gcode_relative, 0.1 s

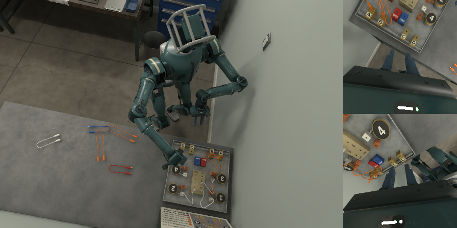R 530 -318 986, -16 35 -92, -92 -40 0, 27. L 427 -104 997, 44 -19 -88, -40 -92 0, 31. Base. Camera 677 -632 2203, -29 31 -91, 52 85 12

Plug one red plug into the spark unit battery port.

T1 G91 G1 X-4.5 Y-4.2 Z-0.6 A2.2 B0.5 C-2.8 S26.9
T2 G91 G1 X-0.2 Y0.2 Z-1.5
